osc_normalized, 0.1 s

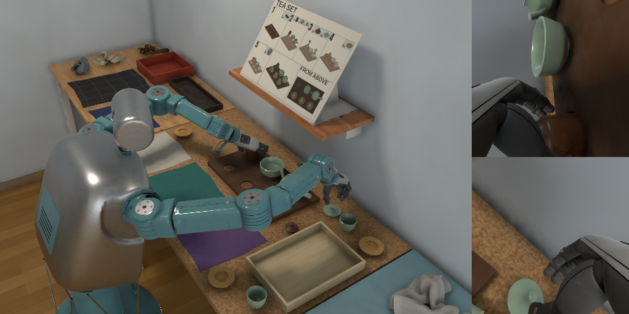R 788 -365 63, 0 0 -100, 100 -2 0, 41, tips 15 19 124, 21 75 125, 4 75 125. L 727 38 48, 49 38 -78, -65 76 -5, 75, tips 15 1 124, 21 -89 126, 4 -89 126. Base. Camera -155 -1162 1098, 45 67 -59, 84 -55 1

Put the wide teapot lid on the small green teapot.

[0.000, 0.000, 0.000, 0.000, 0.000, 0.000, 0.15, 0.000, 0.000, 0.000, 0.000, 0.000, 0.000, 0.000, 0.000, 0.000, 0.000, 0.000, 0.000, 0.000, 0.000, 0.000, -0.65, 0.000, -0.014, 0.000, 0.000, 0.000, 0.000, 0.000, 0.000, 0.000, 0.000, 0.000, 0.000]
